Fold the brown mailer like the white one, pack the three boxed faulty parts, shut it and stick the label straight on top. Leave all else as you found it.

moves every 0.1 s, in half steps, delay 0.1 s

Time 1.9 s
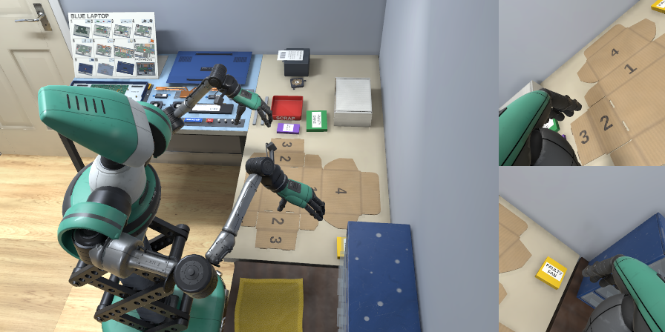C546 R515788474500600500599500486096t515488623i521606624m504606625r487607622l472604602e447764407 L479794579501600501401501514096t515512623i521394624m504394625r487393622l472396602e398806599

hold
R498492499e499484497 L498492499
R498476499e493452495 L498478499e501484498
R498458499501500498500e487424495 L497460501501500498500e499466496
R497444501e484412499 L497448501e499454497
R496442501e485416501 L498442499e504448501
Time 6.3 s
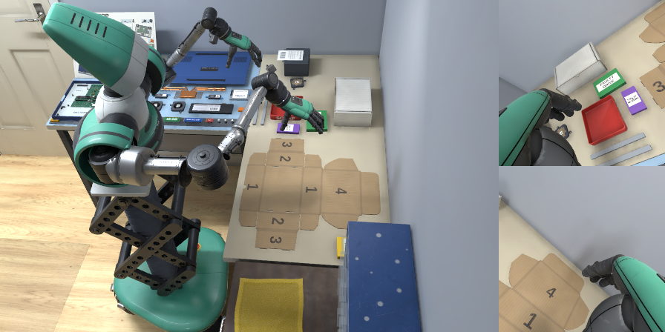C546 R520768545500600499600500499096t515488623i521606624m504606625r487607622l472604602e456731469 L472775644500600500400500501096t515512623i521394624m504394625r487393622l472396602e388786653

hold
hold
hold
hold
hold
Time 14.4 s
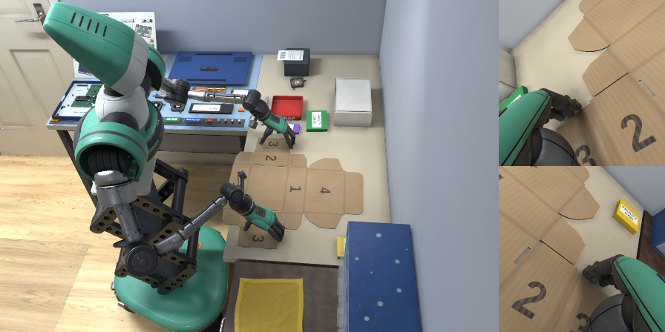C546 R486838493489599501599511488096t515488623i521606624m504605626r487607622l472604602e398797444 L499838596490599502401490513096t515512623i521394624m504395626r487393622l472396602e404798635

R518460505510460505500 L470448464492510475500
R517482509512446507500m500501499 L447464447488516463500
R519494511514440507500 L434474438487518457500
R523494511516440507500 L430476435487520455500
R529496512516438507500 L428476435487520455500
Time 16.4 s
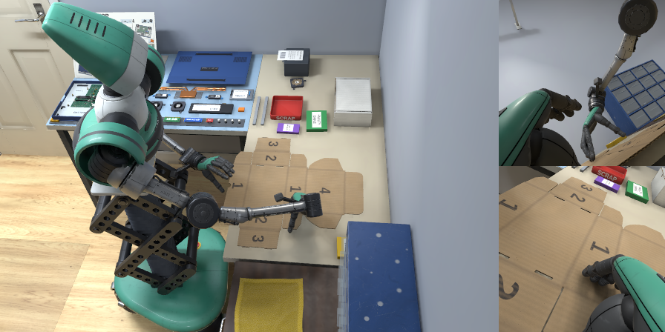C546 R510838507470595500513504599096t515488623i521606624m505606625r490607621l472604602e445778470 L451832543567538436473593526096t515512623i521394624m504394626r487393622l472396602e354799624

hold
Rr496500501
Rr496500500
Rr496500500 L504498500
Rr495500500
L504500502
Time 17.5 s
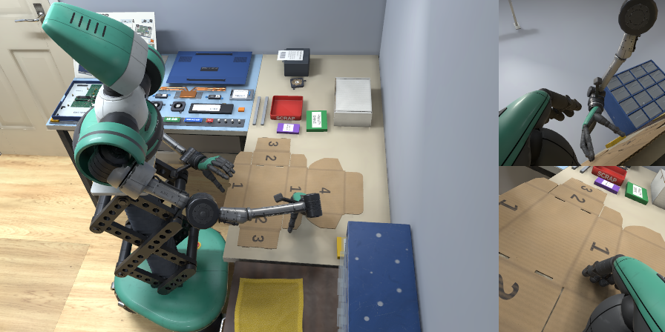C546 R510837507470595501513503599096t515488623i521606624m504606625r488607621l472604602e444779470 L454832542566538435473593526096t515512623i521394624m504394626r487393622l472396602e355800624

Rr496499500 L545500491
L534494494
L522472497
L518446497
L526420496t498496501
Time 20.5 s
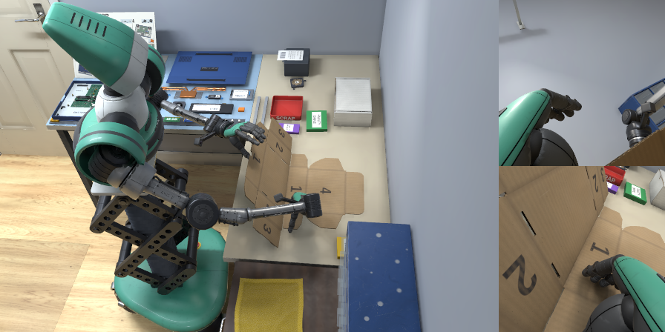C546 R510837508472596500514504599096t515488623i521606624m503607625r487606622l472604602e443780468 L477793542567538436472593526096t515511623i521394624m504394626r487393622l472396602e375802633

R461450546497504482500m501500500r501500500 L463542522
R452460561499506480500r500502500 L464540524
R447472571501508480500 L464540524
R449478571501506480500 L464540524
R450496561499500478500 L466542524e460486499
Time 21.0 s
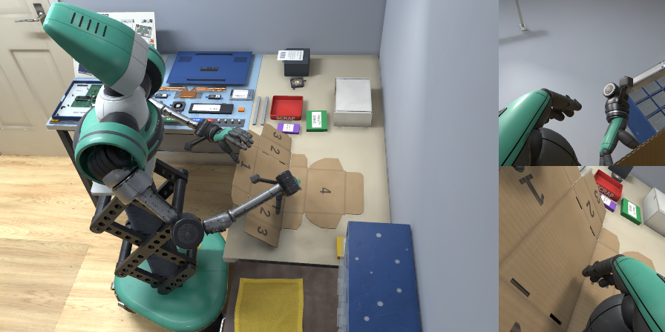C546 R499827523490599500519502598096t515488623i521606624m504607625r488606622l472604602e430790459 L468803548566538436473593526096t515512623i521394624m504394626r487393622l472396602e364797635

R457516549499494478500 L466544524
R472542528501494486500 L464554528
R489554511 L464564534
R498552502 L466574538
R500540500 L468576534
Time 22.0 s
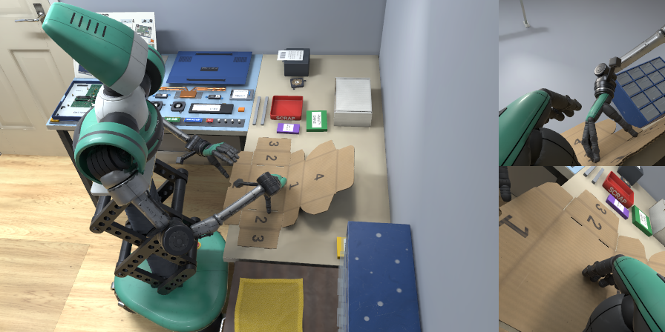C546 R494839530501600502516498599096t515488623i521606624m505607624r488606622l472604602e423796459 L455833560567537435473593526096t515512623i521394624m504394626r487393622l472396602e355795633

R500510500m499500502 L502500500
Rm498500502 L504500500
R500512500 L516502497
R500514498 L529502492
L537502490
R500516498 L535496490
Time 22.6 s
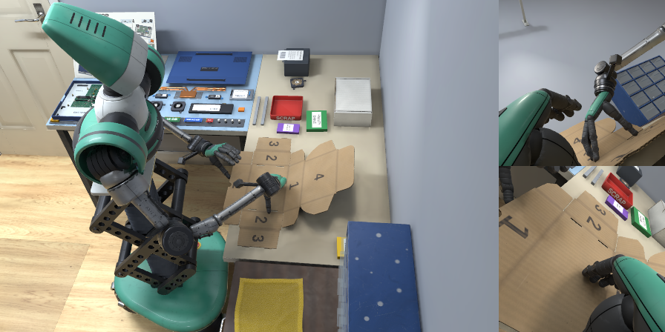C546 R494839530501600503516497599096t515488623i521606624m505606625r488606622l472604602e422796459 L458833559566538435473593526096t515512623i521394624m504394626r487393622l472396602e359797632

Rm498501501 L522476495
L512456497502494502500
L516448497504484504500
Rm498502501 L526450494506476506500t499495502
L539454492505470508500
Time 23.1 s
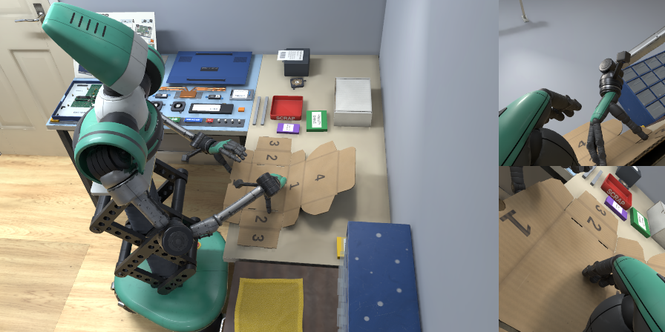C546 R494839530502600503516496599096t515487623i521606624m503606625r488606622l472604602e422796459 L464824558571542443467591526096t516518621i521394624m504394626r487393622l472396602e355797630

Rm499502501 L549456491505466508500t499491503
Rm500502501 L557464492505466508500t499488504
L563474490505466508500t500488504
Rt501500500m501502501 L567486490505470508500t501489504
L569496488505476510500t502488504
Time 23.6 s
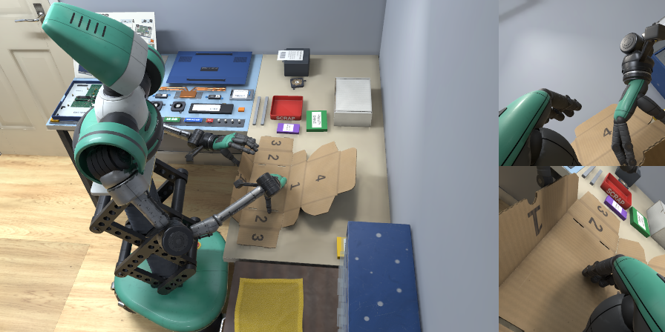C546 R494839530502600503516497599096t515488623i521606624m502607625r488606622l472604602e422796459 L476817557579550465454586520096t513516621i521394624m504394626r487393622l472396602e351802610

L571512488503486510500t502488504
Rm502501501 L571528488503494510500t503488504
L559538490502498506500
Rm503500501 L543540493
L524532498500500500500t503492502
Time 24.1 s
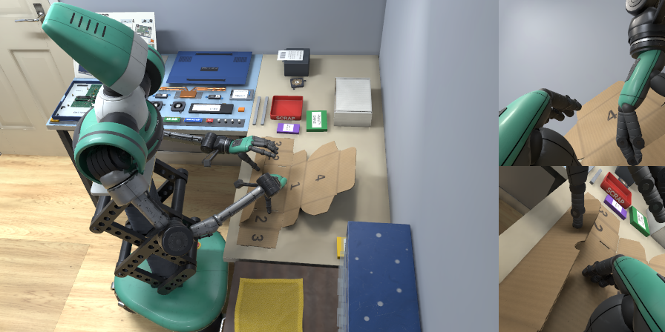C546 R494839530502600503517497599096t515488623i521606624m502609625r488606622l472604602e422796459 L491821555577558474445582518096t513510623i521394624m504394626r487393622l472396602e362808602

L514526499t504493502
Rm504496501 L502506504t505496501
L487484509498500494500t505498501
Rm503495501 L469470520497500488500t504500500
R496514498494498504500t499501500m501494501 L450466531495500488500t503501500
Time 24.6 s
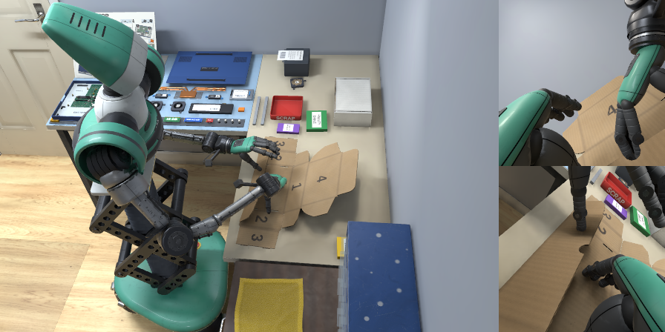C546 R494840530501600503516497599096t517487623i521606624m506610625r488606622l472604602e422796459 L489820557577559474444581518096t517507625i521394624m504394626r487393622l472396602e358807604

R496514498t498501500 L451484543498500498500t500501500
Rm500493501 L465504550503500510500t499502499
Rt498501500m500492502 L474520560509500523500t498502499
Rt498502500 L478526563510500529500t497503499
Rm500491502 L485520541507500520500
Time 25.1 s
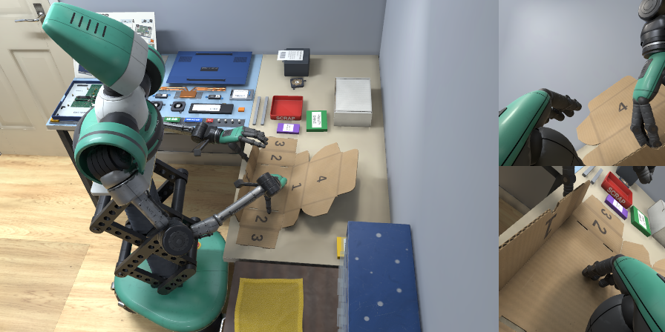C546 R494840530501600503516497599096t515487622i521606624m505609624r488606622l472604602e423796459 L478820571570567476437574521096t517510624i521394624m504394626r487393622l472396602e350800618

Rt498503500
Rt499503501m500491503
Rt500503501m500491503 Lt500501500
Rt501504501m500490503
Rt501504501
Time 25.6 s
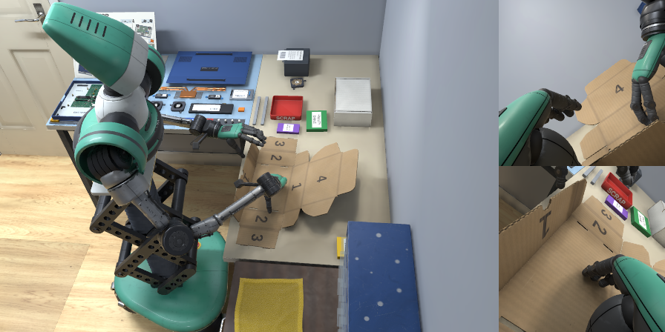C546 R494840530501600503516497599096t514490623i521606624m504609625r488606622l472604602e423796459 L477821573568569477434572522096t515512623i521394624m504394626r487393622l472396602e350799620

Rm500489502
Rt501502500
Rm500488503
hold
Rm500488503
Rm500488502
Rm500487502
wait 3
Rt501501501m500487502
hold
hold
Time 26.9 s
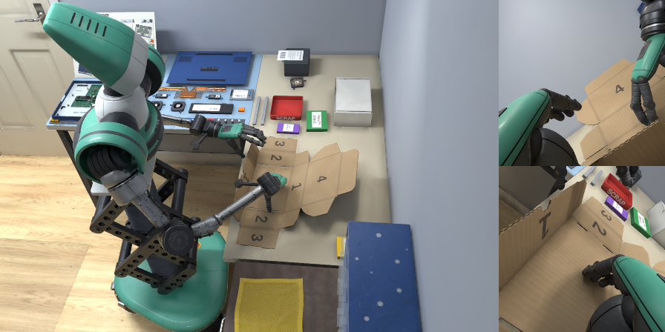C546 R494839531501600503515497599096t515491623i521606624m504607625r488606622l472604602e423796459 L477821573568569477434572522096t516512623i521394624m504394626r487393622l472396602e350799620

Rt501501500m500487502
hold
Rt501501500m500486502
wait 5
L504502504500502504500
L519512523497508514500
Rm500486502 L537522544496516524500
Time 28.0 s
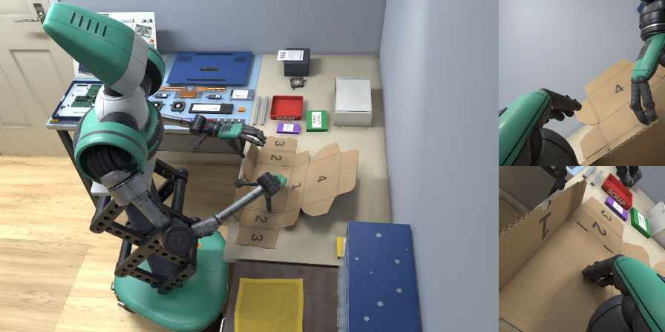C546 R494839531501600503515497599096t515491623i521606624m504606625r488606622l472604602e423796459 L477822573567571476433571522096t516512623i521394624m504394626r487393622l472396602e353798625

L547526555496520530500
L549522551496520528500
L552508527497512518500
L558492502
Rm500490502 L554486475
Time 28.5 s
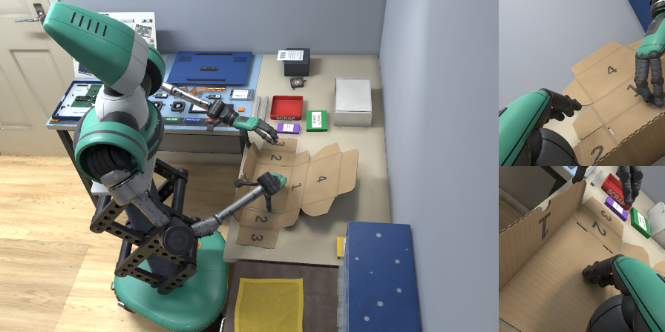C546 R494839531501600503515497599096t516491623i521606624m504604625r488606622l472604602e423796459 L488827583547581466424557530096t516512623i521394624m504394626r487393622l472396602e378788650

Rm500491502 L548484463
L537486458
Rt500501500 L529490460502498500500t501498501
Rm500492502 L517496457506496500500
L507500452508494501500t501496501
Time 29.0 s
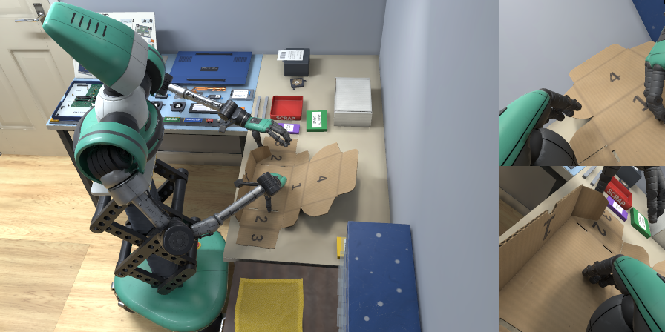C546 R494839531502600503516497599096t516492623i521606624m504604625r488606622l472604602e423796459 L498823573547582468423556530096t514514622i521394624m504394626r487393622l472396602e386796643

L499502448510494499500
Rm500493502 L495506450512494501500t502497501e496536442
L489510451514492503500e494532443
L485512457514492505500e489528445
Rm500493502 L478516467510496507500
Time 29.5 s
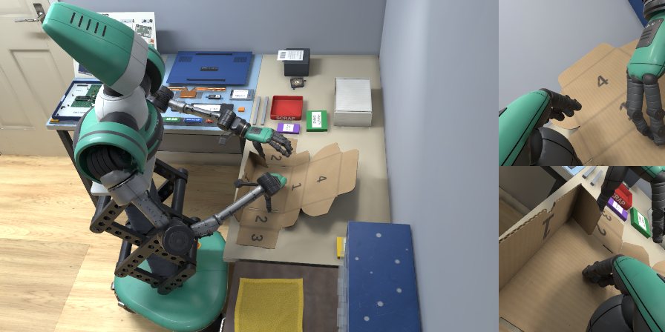C546 R494839530502600503516497599096t516492623i521606624m504605625r488606622l472604602e423796459 L496825562548586480420552531096t515510623i521394624m504394626r487393622l472396602e385805628

L475516476505498508500
Rm500494502 L479512485502500506500t502501500
L485504489
L495484492498502494500t502502499
L506466494495506488500t501503499
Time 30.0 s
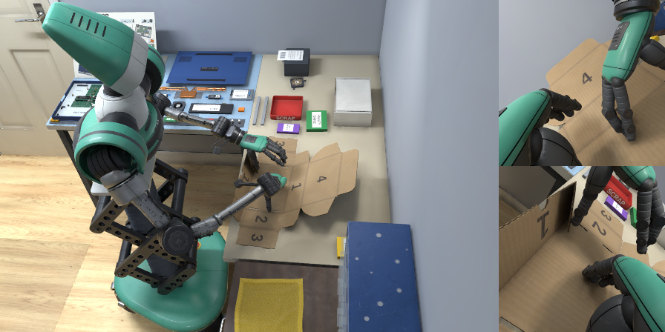C546 R494839530502600503516497599096t516492623i521606624m504605626r488606622l472604602e423796459 L492827558545588482419548532096t516510624i521394624m504394626r487393622l472396602e382806625

L518446495491512481500
Rm500495501 L528434498489520481500t500503499
L532432498491526483500
L534442500493530488500t499500500
L539464513493530492500
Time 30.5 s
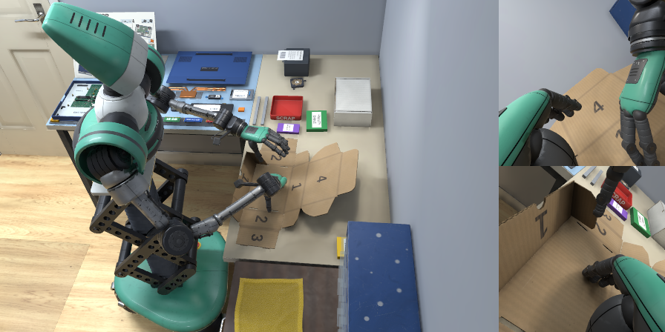C546 R494839530501600503516497599096t516493623i521606624m504605625r488606622l472604602e423796459 L497812556553579468433562540096t516513623i521394624m504394626r487393622l472396602e393799638

L544484529492528494500
Rt499500500 L542496537494522496500
Rm499495502 L536502536496518498500
Rm499496502 L532504530496516498500
L534504530496516496500
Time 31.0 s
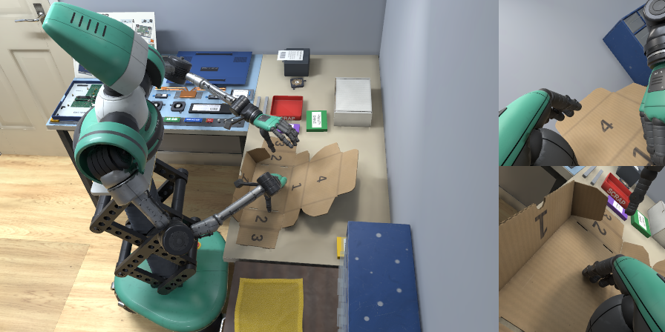C546 R494839530501600503516497599096t516492623i521606624m504605625r488606622l472604602e423796459 L506808562549574454445567550096t515512623i521394624m504394626r487393622l472396602e411776654

L536504534496516496500
L541504545494518496500e560414508
L545506549494522498500e551442493
Rm500496502 L545512547494524498500
L557520546494524496500
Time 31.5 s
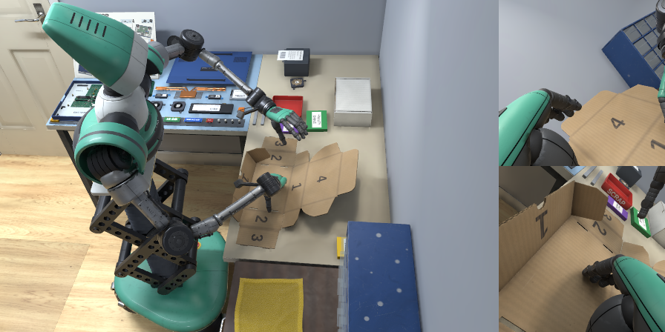C546 R494839530501600503516497599096t515493623i521606624m504606625r488606622l472604602e423796459 L516809573543570443457572555096t515512623i521394624m504394626r487393622l472396602e425758655

Rt500499500 L568534540494524496500
Rm500497501 L575552523496516496500
L574568505496508498500
L562566496
L548550495498500498500
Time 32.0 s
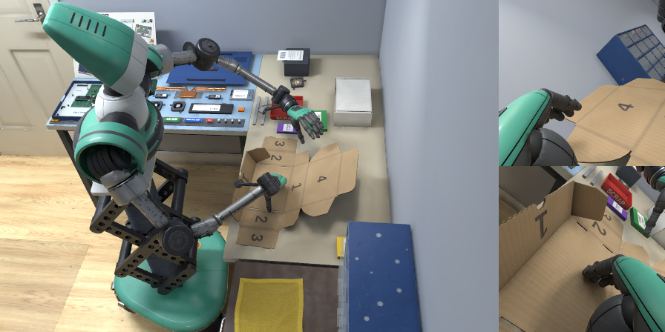C546 R494839530501600503516497599096t515492623i521606624m504606625r488606622l472604602e423796459 L533821579536565433468576557096t515512623i521394624m504394626r487393622l472396602e442767634

L523536485
Rm499498501 L502526472
L488512469500508500500
L478498469500518500500
Rt501500500 L468480472502516500500
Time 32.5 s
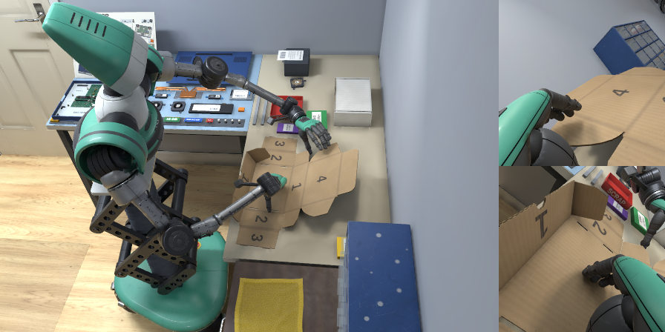C546 R494839530501600503516497599096t515492623i521606624m504606625r488606622l472604602e423796459 L534827572533565431472576558096t512513622i521394624m504394626r487393622l472396602e445772624

L457468475506508504500
L450464469512502507500t509498502
L447470453519500511500t512497502
Rm499499502 L448486435525500514500t514497502e493440540
L457498425529500516500t512497502e507444514
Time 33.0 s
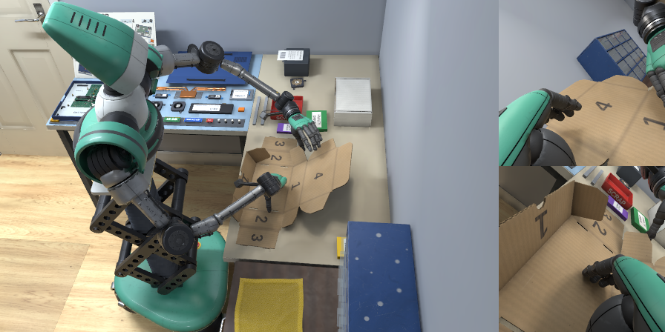C546 R494839530501600503516497599096t516492623i521606624m504605625r488606622l472604602e423796459 L523820565527574438471567568096t513513623i521394624m504394626r487393622l472396602e441758641

Rm499499502 L471508426529500514500e521454489
Rt500499500 L481520425525500512500e532468468
L496534430519500509500t502499501
L508544436516498507500t500499500
L512534461t499499500
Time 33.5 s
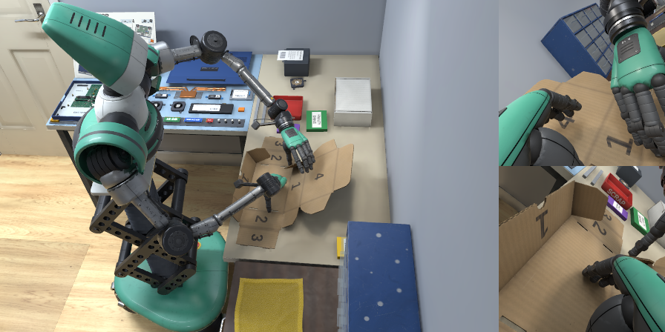C546 R494839530502600503516497599096t516492623i521606624m504606626r488606622l472604602e423796459 L518826546518589458465546582096t520512623i521394624m504394626r487393622l472396602e449752632

Rt500501500m499499501 Lt498499500
Rt499500500 Lt497499500
Lt498500500
Lt497500500
Lt497500500
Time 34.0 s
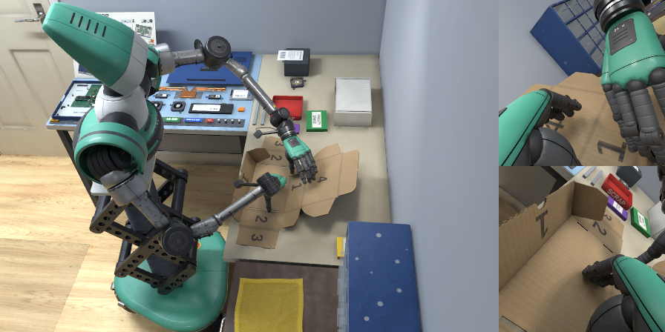C546 R494839530502600503516497599096t515492623i521606624m504606626r488606622l472604602e423796459 L518828544518589459464545582096t518511623i521394624m504394626r487393622l472396602e450753630

hold
L504504500t498501500
Rt500500499m500499500
Lt499501499
hold
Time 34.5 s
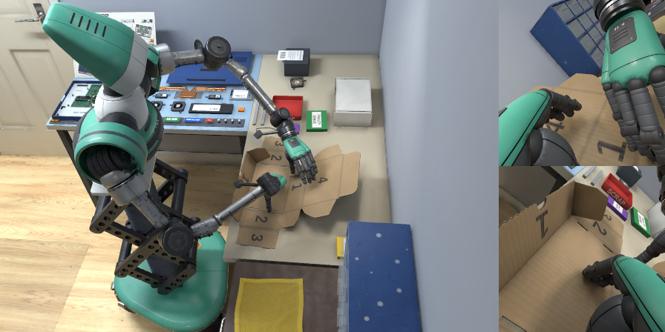C546 R494839530501600503516497599096t515492623i521606624m504607625r488606622l472604602e423796459 L519828544518589459464545582096t516512623i521394624m504394626r487393622l472396602e450753629

Rt500501501 L502500500
hold
Rm499498502 Lt499499500
hold
Rt500501500
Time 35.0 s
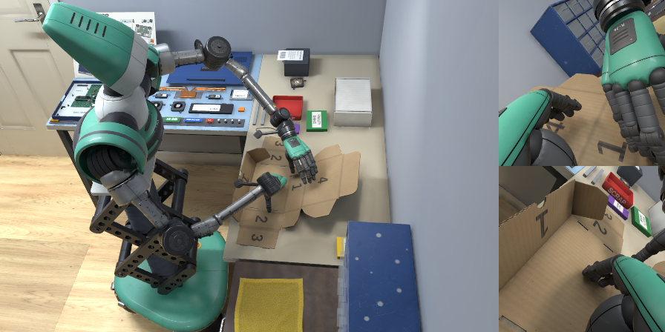C546 R494839530501600502516497599096t516492624i521606624m504607625r488606622l472604602e423796459 L519828544518589459464545582096t515512622i521394624m504394626r487393622l472396602e450753629

Rt501500500 Lt499499501
Lt499498501
Lt499497501
Rt500500499
hold
Rt500501500
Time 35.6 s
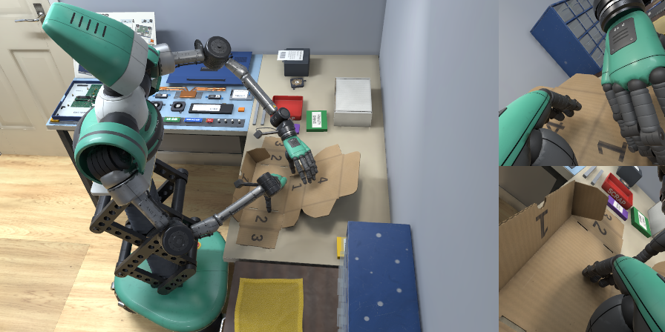C546 R494839530501600503515497599096t516492623i521606624m504606625r488606622l472604602e423796459 L519828544518589459464545582096t515510623i521394624m504394626r487393622l472396602e450753629

Rt500500501 Lt500499500
hold
Lt501498500
hold
Rt500500499
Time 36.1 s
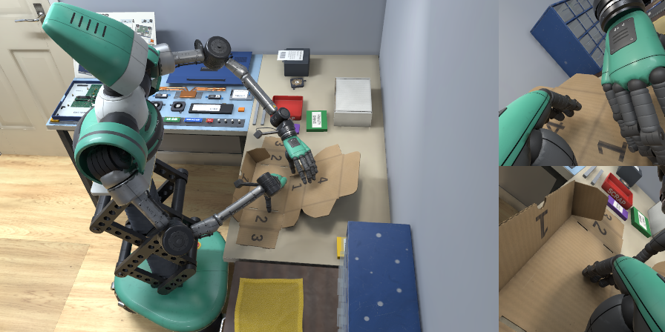C546 R494839530501600503516497599096t516492624i521606624m504606625r488606622l472604602e423796459 L519828544518589459464545582096t515509623i521394624m504394626r487393622l472396602e450753629

hold
Lt501499500
Rt500501500
Rt500501501
hold
hold
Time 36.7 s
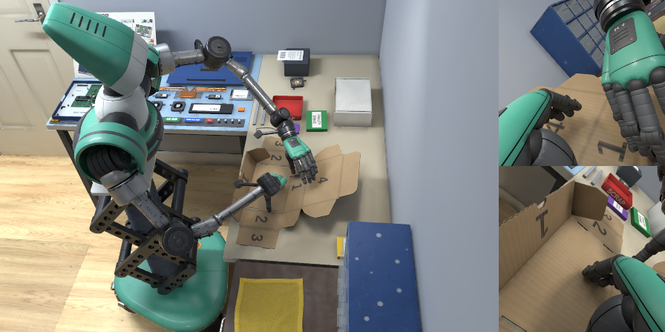C546 R494839530501600503516497599096t516492623i521606624m504606625r488606622l472604602e423796459 L519828544518589459464545582096t516508623i521394624m504394626r487393622l472396602e450753629

hold
R495488512500520502500 L500488498504502502500
R490462525506540498500t500500499 L498476496506502502500
R490436533512548495500t500498499 L494468498506502502500
R486430529514548493500t499495499m501501499 L490470503506502502500
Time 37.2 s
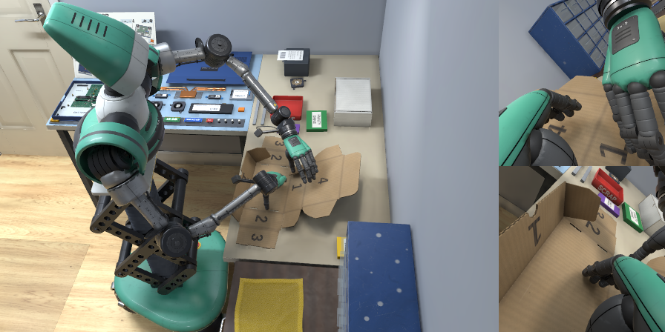C546 R493835534503600506533493594096t516493623i521606624m503605626r488606622l472604602e418798457 L519825543517591461464543583096t516508623i521394624m504394626r487393622l472396602e451748629

R481424517517542491500 L487476515t499503500
R480420505519534489500 L484486525500502500500t499504500
R478416493521526487500 L484492533
R475420482521524485500 L484490531
R469446448523530481500 L479496521504510502500
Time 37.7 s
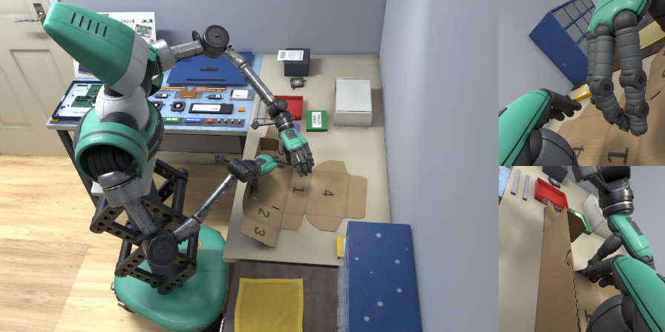C546 R488814536516597520559474577096t515488623i521606624m504606625r488606622l472604602e407800452 L515821549516591462465541584096t515512623i521394624m504394626r487393622l472396602e448743635

R463476414523538477500 L471504508512520505500
R457494395522540475500e337482450 L470508502516524505500
R454498397522538475500e331474473 L468512502518524505500
R449512423519534479500 L456532503528520506500
R443528452519530483500 L444552502536516508500e519464459
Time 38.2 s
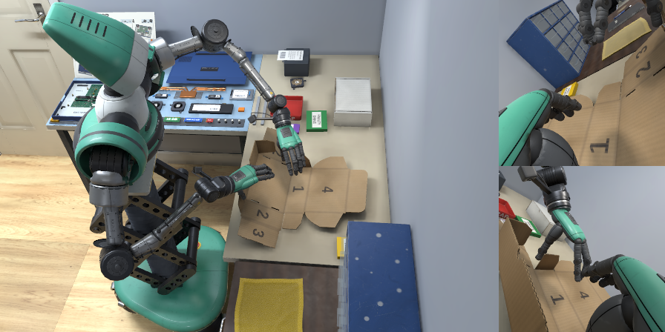C546 R478808513545584530571445544096t515488623i521606624m504606625r488606622l472604602e368796443 L506824551506596474480527594096t515512623i521394624m504394626r487393622l472396602e450735630

R438536466517526485500 L440560500540514507500e519472455
R440540470517526487500 L446558499536512506500
R459544485512530493500 L462546498526508504500
R482552503506536502500 L480538499514504503500
R497556520501538510500 L492532501506502500500
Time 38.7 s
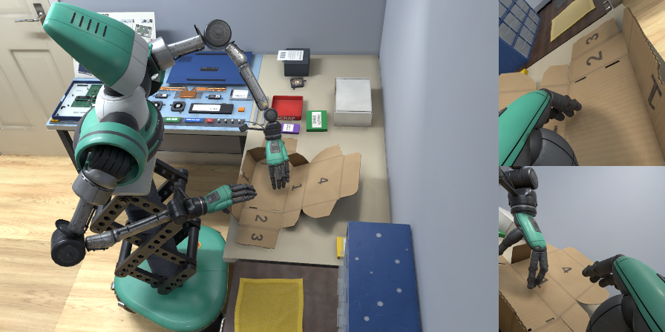C546 R466817507559575528573435520096t515488623i521606624m504606625r488606622l472604602e340792464 L494837552500600499488501599096t515512623i521394624m504394626r487393622l472396602e455731620

R502556528501536514500 L498530504
R503536520499524510500 L500520502
R501514508500510504500
hold
hold
